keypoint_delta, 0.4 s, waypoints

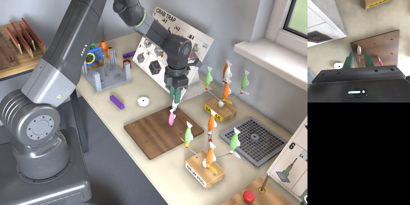R 90 699 882, -1 100 0, 39 0 -92, 32. Base. Camera 1548, 1 64 77, 100 -1 0

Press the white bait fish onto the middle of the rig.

R500524500500500500500500500 B500500500
